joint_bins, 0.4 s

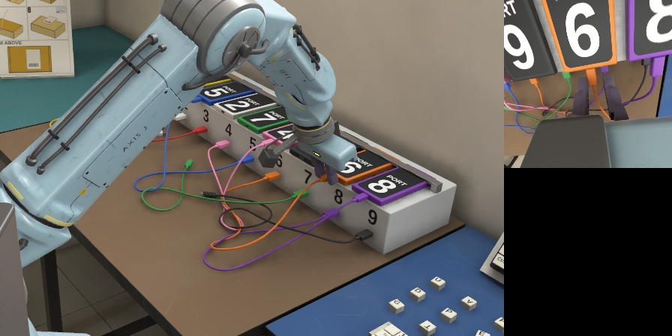R joints 64 43 31 90 -50 43 24, 499 -452 103, 22 -26 -94, -78 -63 -1, 20. Torso joints 459. Base. Camera -579 -297 679, 88 -3 -47, 0 -100 6

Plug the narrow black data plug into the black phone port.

138 120 143 138 132 128 102 72 128 128 128 128
